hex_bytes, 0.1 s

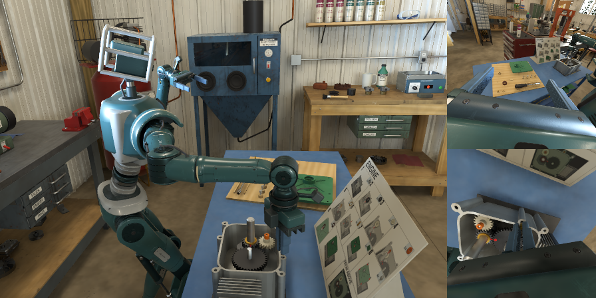R 129 542 684, 1 100 -1, 39 -1 -92, 7. L -137 292 1554, 78 24 -58, -61 12 -78, 110. Base. Camera 682, -1 37 93, 100 4 0

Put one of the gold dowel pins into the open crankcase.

80080081A800800800FF0800800800800800800000800800800
